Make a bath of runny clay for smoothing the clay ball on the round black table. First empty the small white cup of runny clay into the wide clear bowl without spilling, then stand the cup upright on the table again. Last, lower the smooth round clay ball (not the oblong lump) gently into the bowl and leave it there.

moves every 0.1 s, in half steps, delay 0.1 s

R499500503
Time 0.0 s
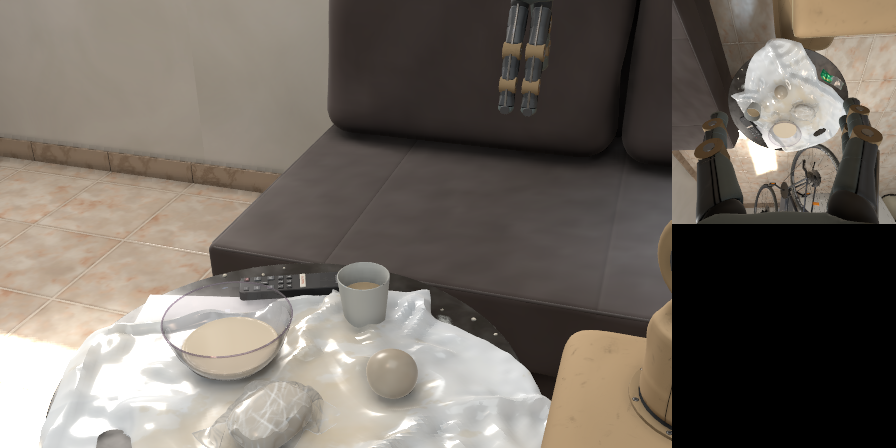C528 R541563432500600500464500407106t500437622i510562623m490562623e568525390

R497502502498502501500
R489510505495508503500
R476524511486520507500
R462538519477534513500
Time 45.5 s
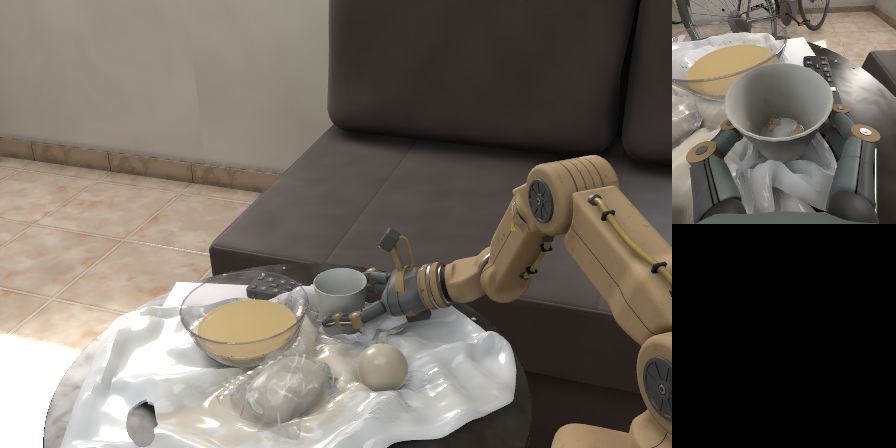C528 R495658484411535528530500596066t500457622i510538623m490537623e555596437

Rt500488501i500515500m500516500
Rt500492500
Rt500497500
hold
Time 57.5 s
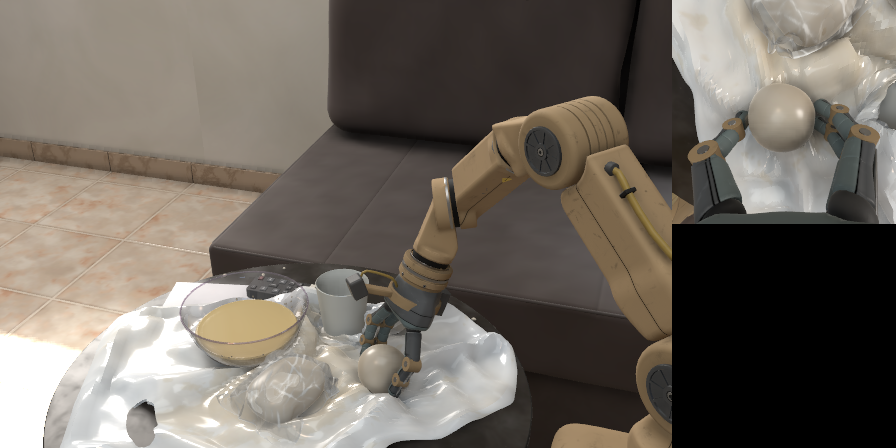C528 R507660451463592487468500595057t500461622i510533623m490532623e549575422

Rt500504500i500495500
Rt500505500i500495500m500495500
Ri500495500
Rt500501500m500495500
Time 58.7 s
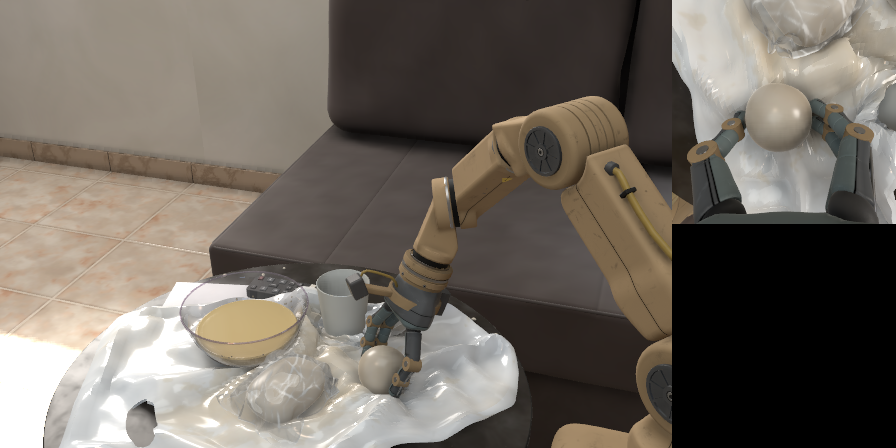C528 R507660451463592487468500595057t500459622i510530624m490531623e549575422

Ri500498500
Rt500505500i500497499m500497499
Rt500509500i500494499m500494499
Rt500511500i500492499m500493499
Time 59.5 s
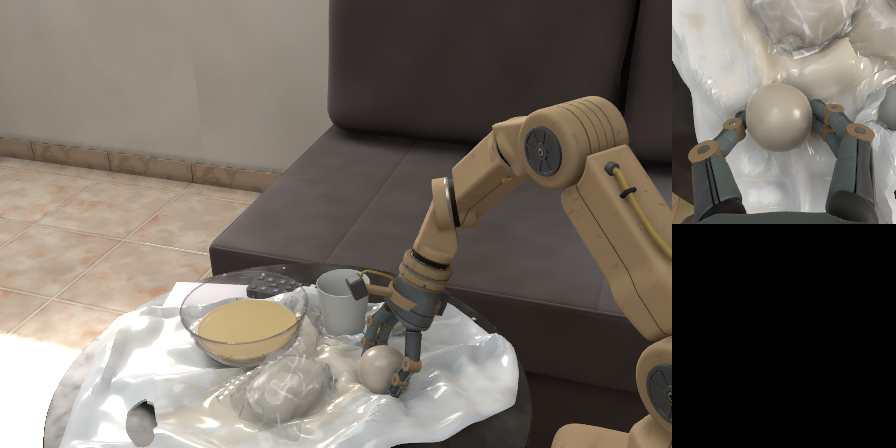C528 R507660451463592487468500595055t500460622i510530623m490530623e549575422

hold
hold
hold
hold
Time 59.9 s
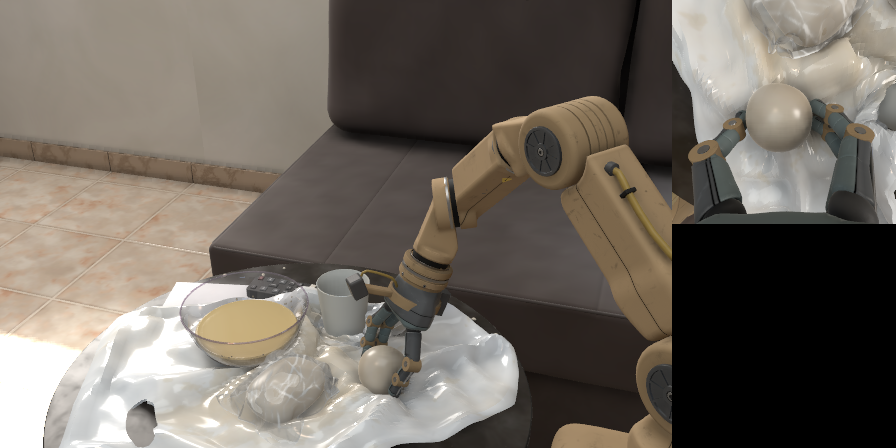C528 R507660451463592487468500595055t500460622i510530623m490530623e549575422

hold
hold
hold
hold
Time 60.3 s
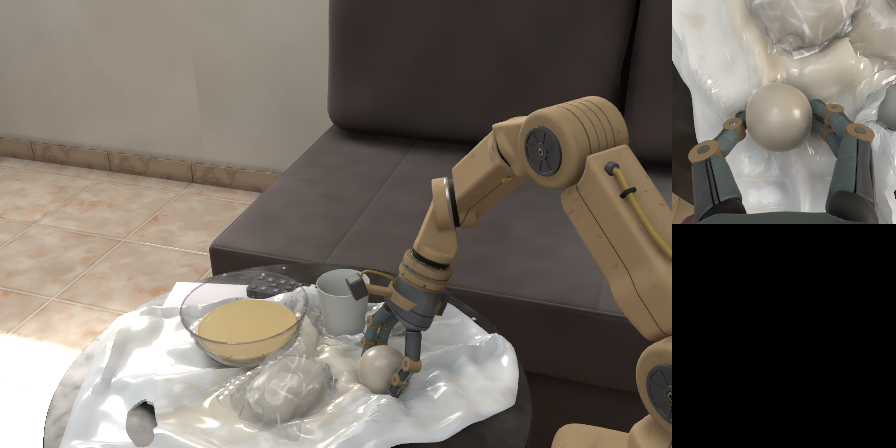C528 R507660451463592487468500595055t500460622i510530623m490530623e549575422

hold
hold
hold
hold
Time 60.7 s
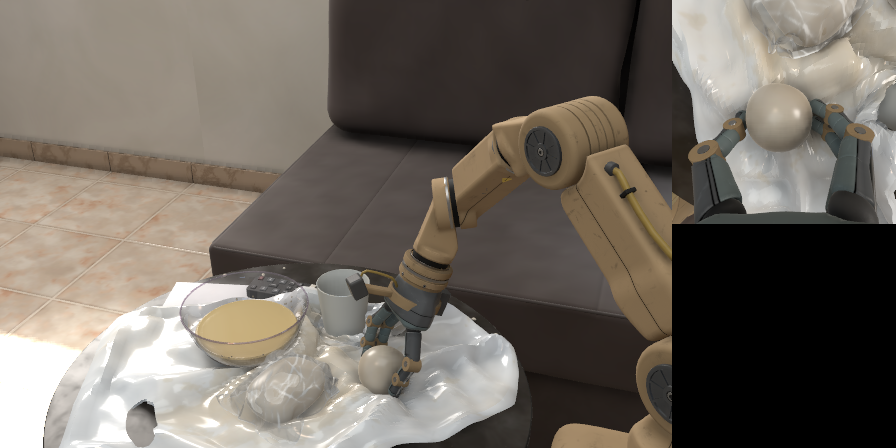C528 R507660451463592487468500595055t500460622i510530623m490530623e549575422

hold
hold
hold
R500498500
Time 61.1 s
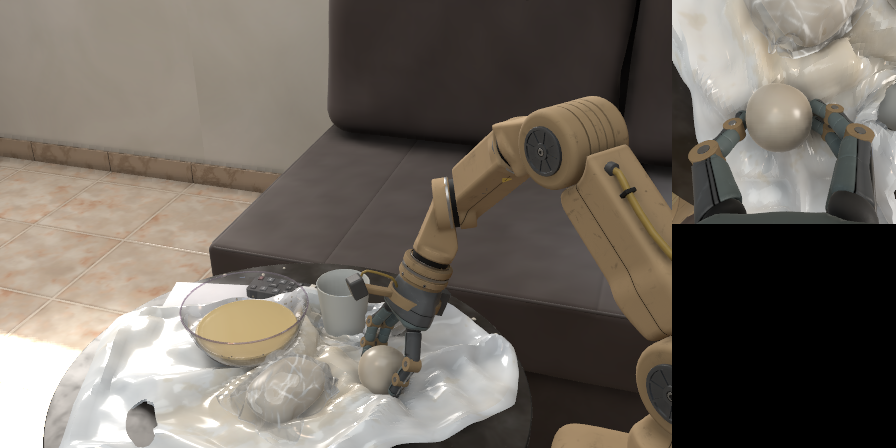C528 R507660451463592487468500595055t500460622i510530623m490530623e549575422

R500494500
R501482502
R499470503
R499464503498502501500
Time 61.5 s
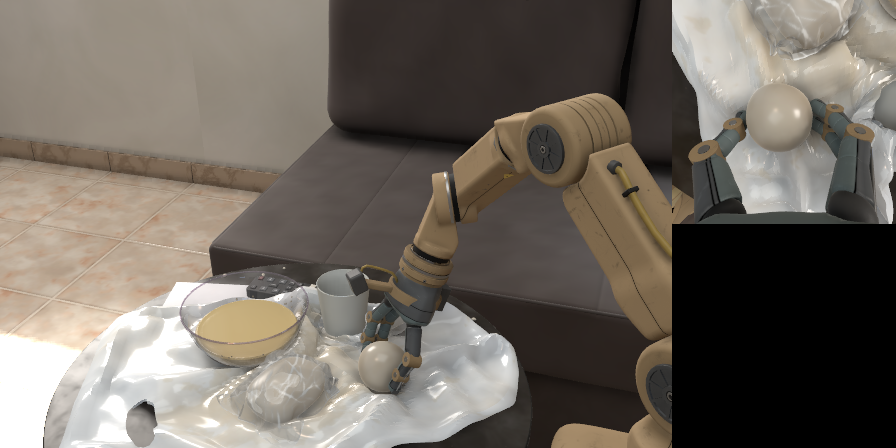C528 R508656451463592487468500595055t500461622i510530623m490530623e550573421

R500460500499504503500
R500468500
R500480500500502500500
hold
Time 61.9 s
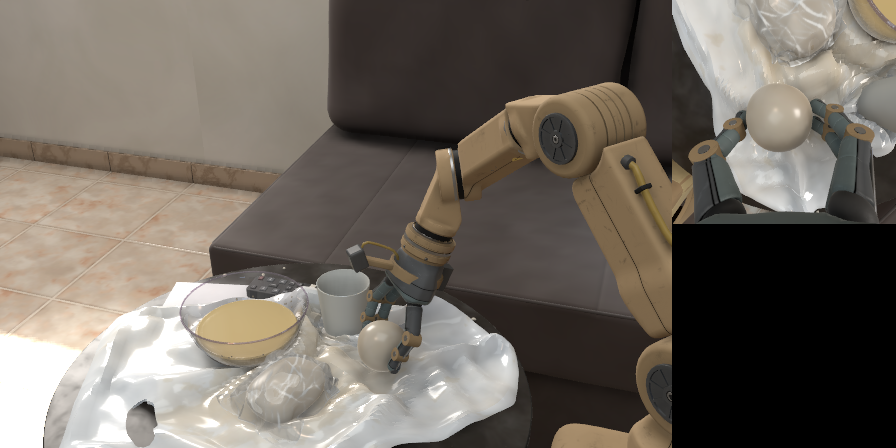C528 R507650451462592488470500595055t500461622i510530623m490530623e552570419

hold
hold
hold
hold
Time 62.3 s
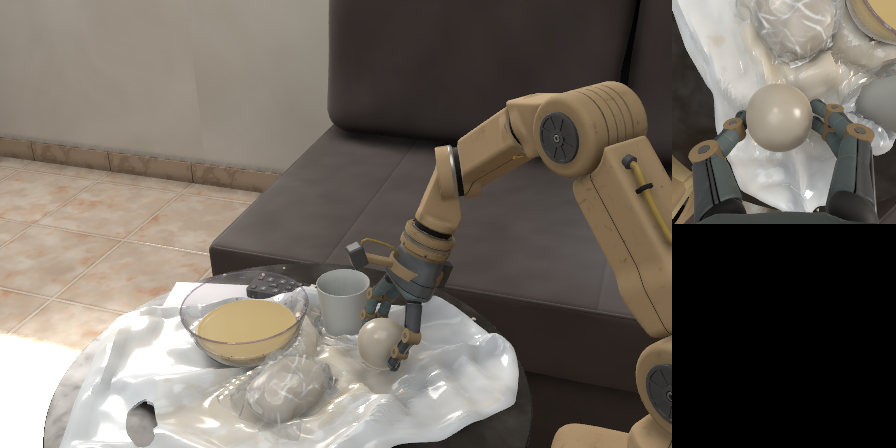C528 R507650451462592488470500595055t500461622i510530623m490530623e552570419

hold
hold
hold
hold
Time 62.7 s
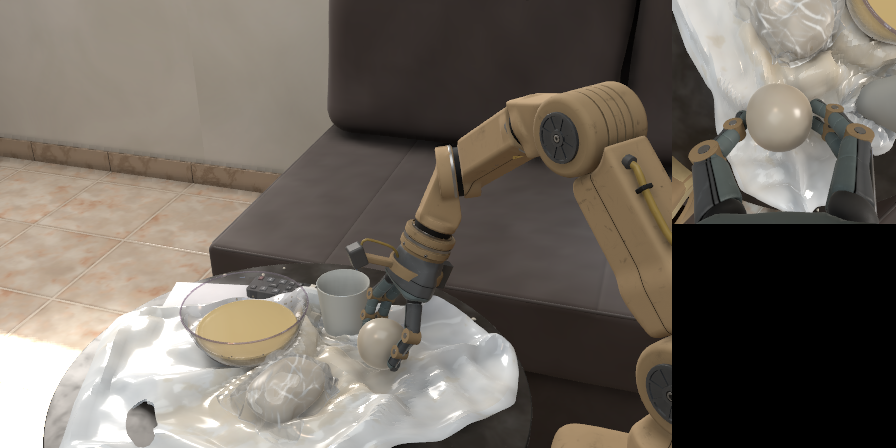C528 R507650451462592488470500595055t500461622i510530623m490530623e552570419

hold
hold
R501486502498504501500
R498470501498508501500
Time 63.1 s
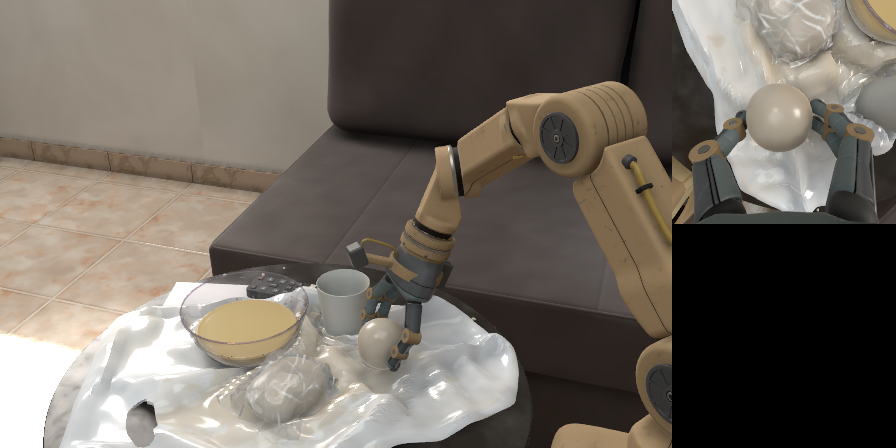C528 R508649452462592488471500596055t500461622i510530623m490530623e552570418

R491448504499516503500
R482432510499524506500
R466436518498530508500
R447452526498534511500
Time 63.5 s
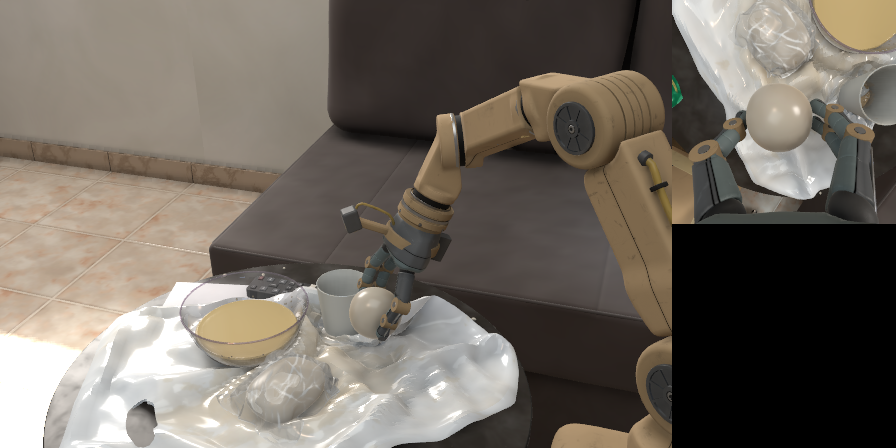C528 R503636454457590494487500599055t500461622i510530623m490530623e553566414

R438472530500536510500
R438486533500538510500
R438496533500538510500
R436500531501536509500
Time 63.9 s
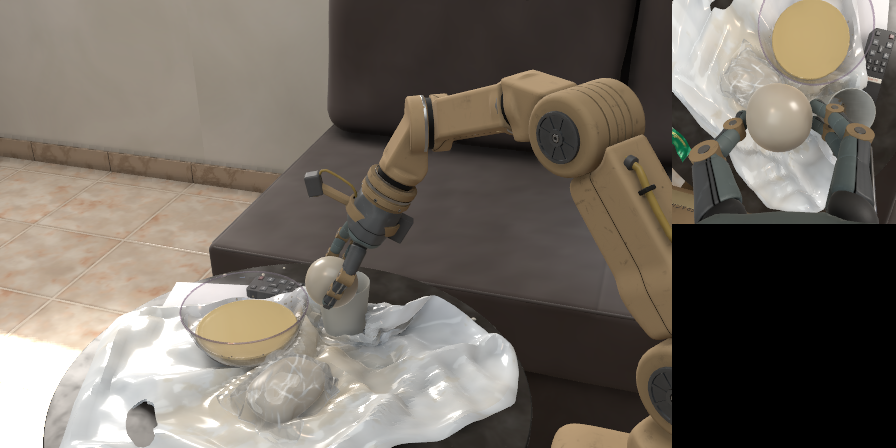C528 R490632461451587507515501599055t500461622i510530623m490530623e548570416

R436500531504536509500
R435500532504536509500
R435504532504534509500
R435512532504532509500
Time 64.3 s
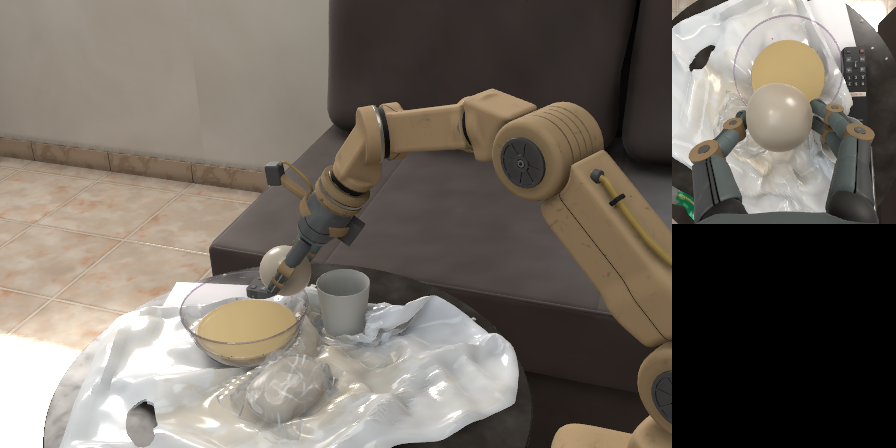C528 R476633468450584522540501592055t500461622i510530623m490530623e540577417

R441530530504528507500
R450544526503524505500
R468542517503518505500
R484532508
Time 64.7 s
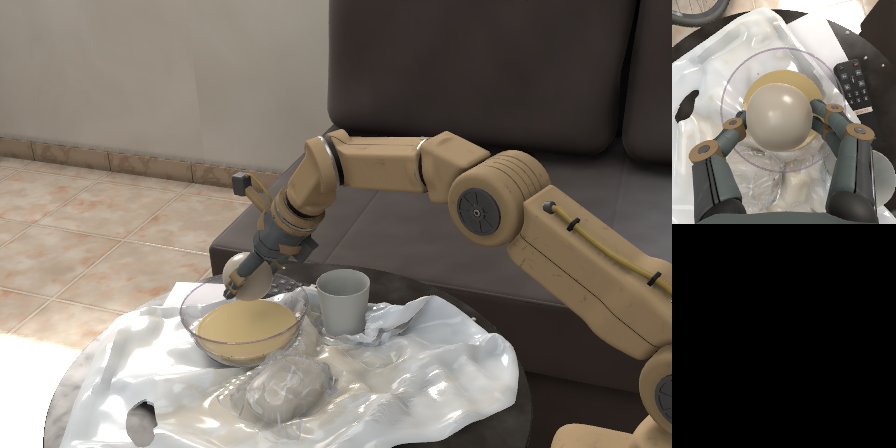C528 R465641473451581532556501583055t500461622i510530623m490530623e532589419

R495516503501502502500
hold
hold
hold
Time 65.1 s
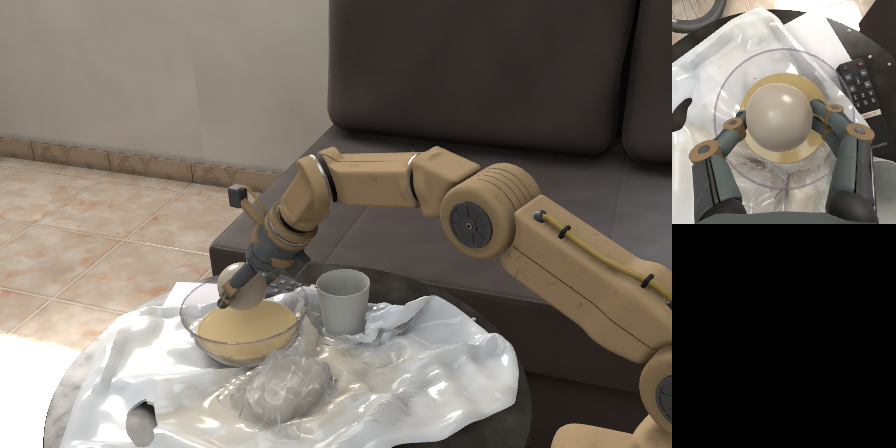C528 R464643474451581533557501582055t500461622i510530623m490530623e532590420

hold
hold
hold
hold
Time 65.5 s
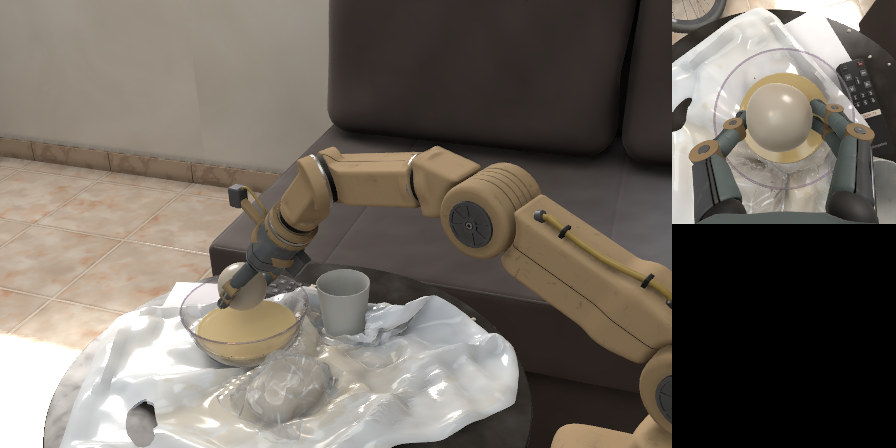C528 R464643474451581533557501582055t500461622i510530623m490530623e532590420

hold
hold
hold
hold
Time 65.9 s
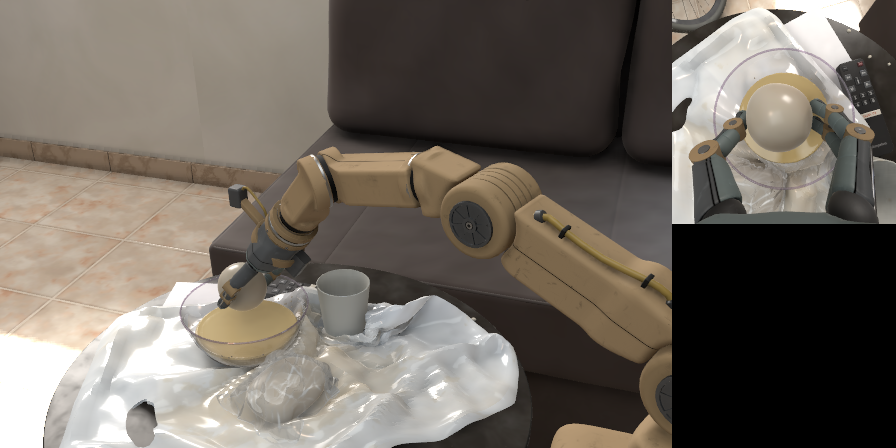C528 R464643474451581533557501582055t500461622i510530623m490530623e532590420

R501502502500502500500
R499506503
R498514501500502500500
R497520499
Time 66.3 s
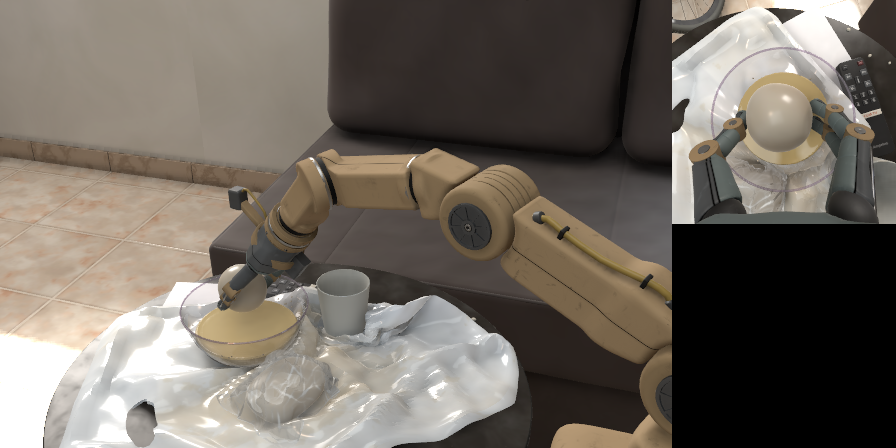C528 R464645474452581534558500582055t500461622i510530623m490530623e531591420

R497524499500502500500
R498526501
R498526501
R498526501
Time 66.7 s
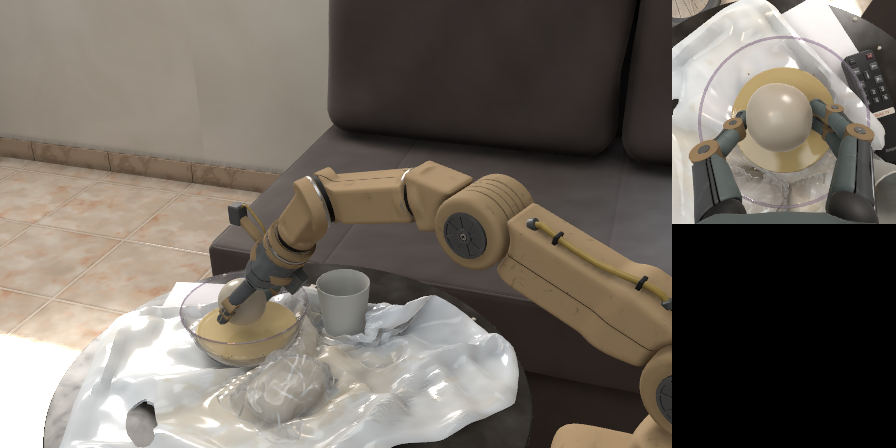C528 R464650474452581534559500581055t500461622i510530623m490530623e530594420

R498528501
R500526500
R499524498
R499520498
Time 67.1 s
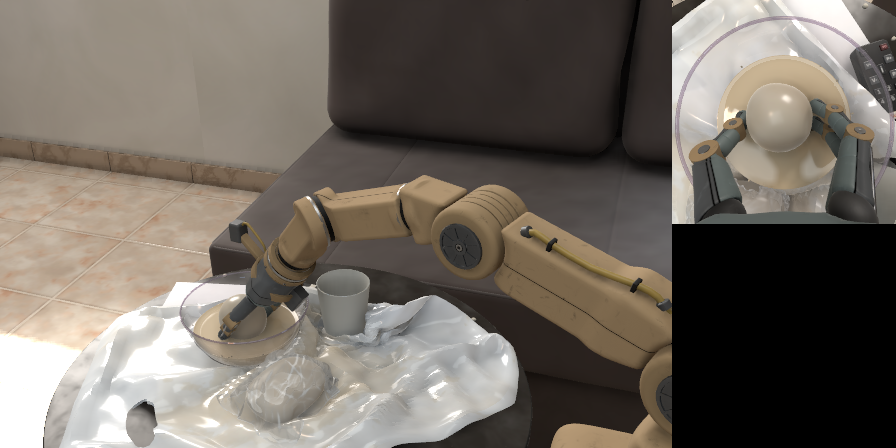C528 R463656474452581534559500581055t500461622i510530623m490530623e530597421

R500514500
R501510502
R499506503
hold
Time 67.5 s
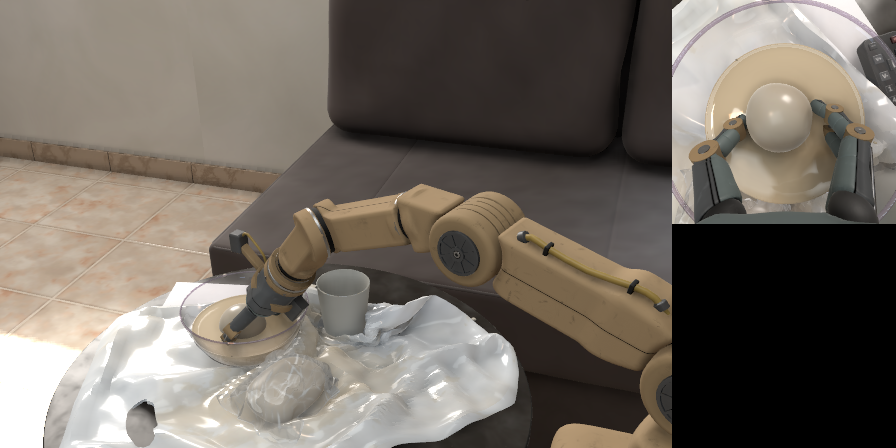C528 R463659474452581534559500581055t500461622i510530623m490530623e529599421

R500502500
hold
hold
hold
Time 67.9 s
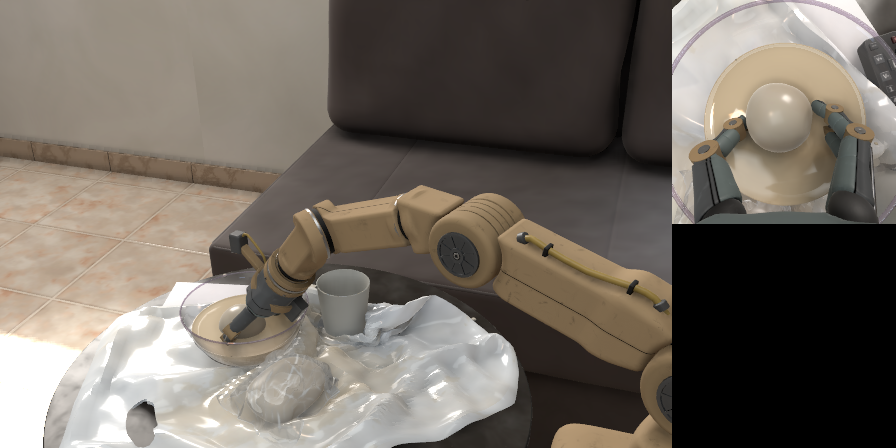C528 R463659474452581534559500581055t500461622i510530623m490530623e529599421

hold
hold
hold
hold
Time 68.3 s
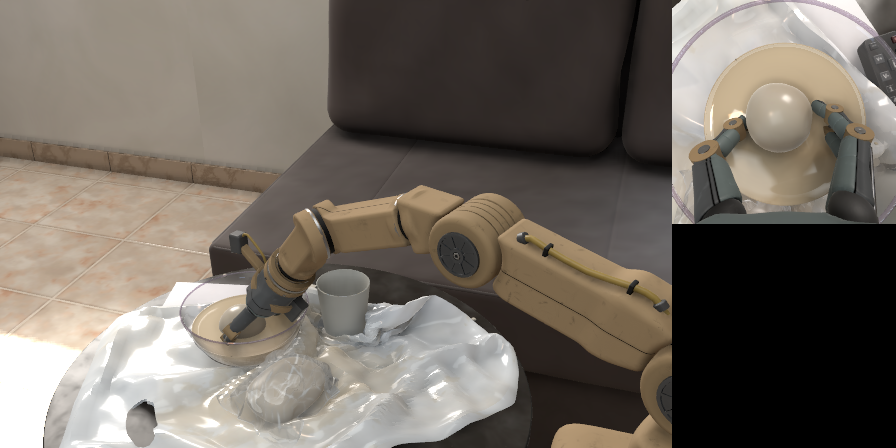C528 R463659474452581534559500581055t500461622i510530623m490530623e529599421

hold
hold
hold
hold
